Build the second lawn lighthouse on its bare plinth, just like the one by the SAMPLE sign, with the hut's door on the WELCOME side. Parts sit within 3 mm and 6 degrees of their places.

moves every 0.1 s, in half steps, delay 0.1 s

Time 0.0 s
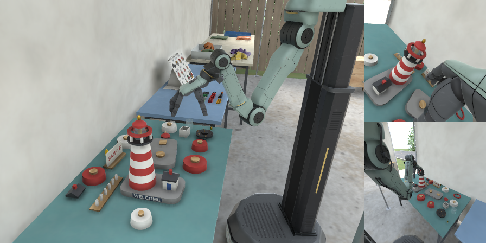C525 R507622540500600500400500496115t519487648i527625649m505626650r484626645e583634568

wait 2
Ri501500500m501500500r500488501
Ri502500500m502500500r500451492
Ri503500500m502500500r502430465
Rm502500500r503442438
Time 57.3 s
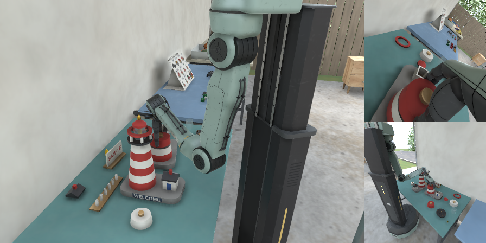C525 R472670571500600501518499598097t519499650i531615652m507613650r487552567e524640477

R500508500
hold
hold
Rt501515502i499496501m500489500
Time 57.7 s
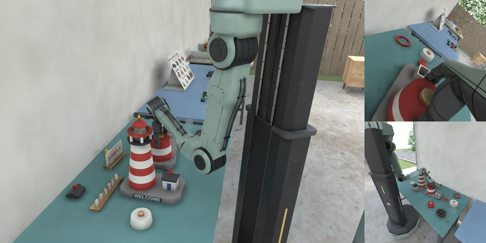C525 R472672571500600501518499598097t519499650i531615652m507613650r487552567e524640477

R500500500500500500500t500504501i500499500m500497500
Rt500499500i500501500m500501500
hold
Ri500501500m500501500
Rt500500501m500501500
Rt500498500i500501500m500503500
Rt500497500m500503500
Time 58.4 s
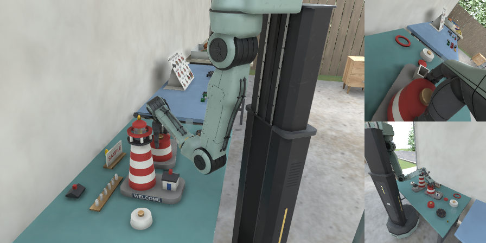C525 R472672571500600501518499598102t519496649i531618651m507615650r487552567e524640477

Ri500499500
R500496500i499505499m501498500r500496513
R500472497t501503500m501494500
R496446495500498500500t501498500m501491500
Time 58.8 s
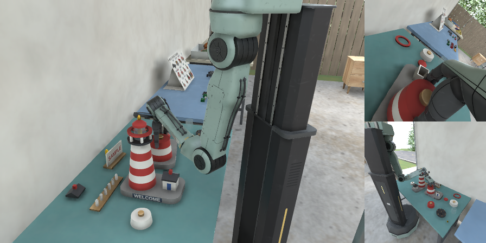C525 R472671571500600501518499598106t519493649i531619651m508616650r487549574e524640477

R481426487500492500500m500495500
R464418475499486498500m500495500
R449418464499482498500t500506501i500499500m500498499r500500499
R440424456499480498500t500519503i500493502m500493499r500500497
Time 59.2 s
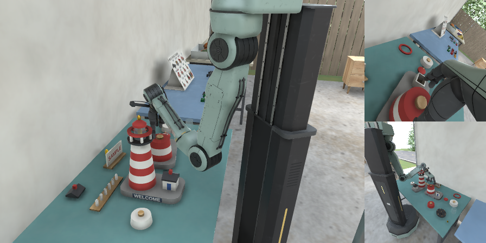C525 R466654567500600501510499599105t520491649i530622650m508608650r487548580e521639480

R433432451500480500500t500501499i501500499m500499500r500501500
R428440445498480501500t500499498i501500498r500500501
R425458435497484500500t500498498i500498498
R423474429497486500500i500494498
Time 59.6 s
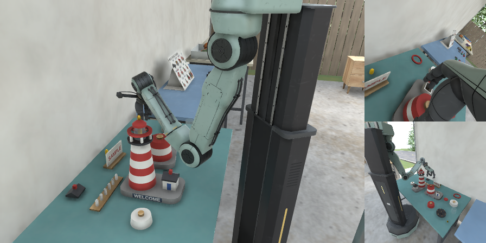C525 R452640555500600501496499600094t520498649i531616651m508606650r487548579e512637483

R421494428498490501500t500505500i500493499
R424512428t500505500i500496500
R425528429500500500500t500502500i500499500
R427540431500504500500t500512501i500494501m500494500r500500498
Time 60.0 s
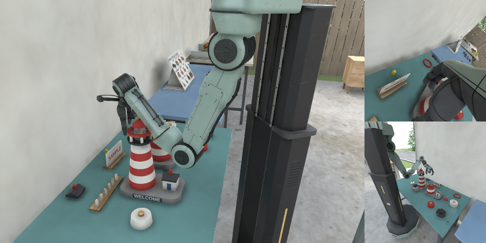C525 R435640539500600501490499600085t520504649i531609650m508607650r487548580e505635480

R428550435498508501500t500501500i500499500m500501500r500500501
R429554442498512501500t500504500i500498500m500499500r500500501
R430558447498514501500t500496499m500503500
R430562447498514501500
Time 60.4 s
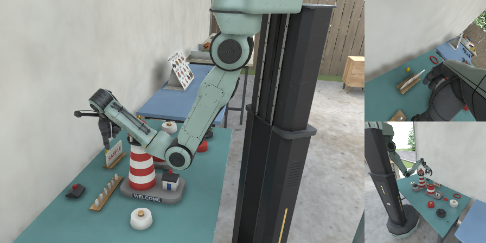C525 R419651526501600501498499600078t520509649i531607650m508605650r487548580e498634475

R430562447498514501500
R429560450498514501500
R429560450498512501500
R431560448498510501500
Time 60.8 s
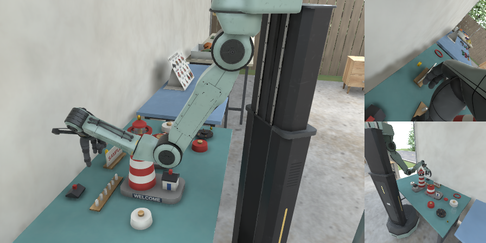C525 R403666514501600500509499600082t520506648i531606650m508606650r487548580e488630472

R436556452500508503500
R444554455500506503500
R455554465498504501500
R468552474498502501500
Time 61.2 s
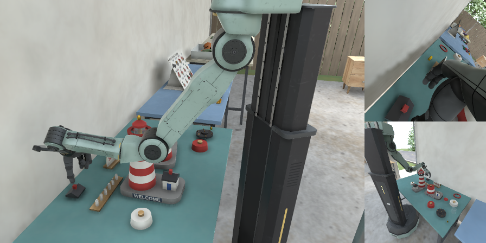C525 R389678503501600501515499599082t520506648i531606650m508606650r487548580e476622468

R483538486
hold
R498500501
hold
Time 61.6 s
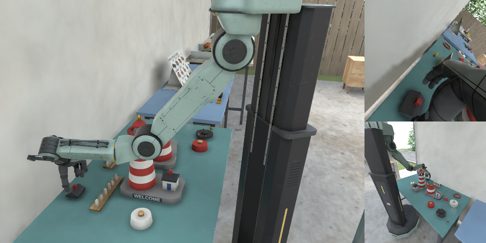C525 R386685501500600500516500599082t520506648i531606650m508606650r487548580e471619467

R501500502500502500500
R501514502
R500534503
R500546503
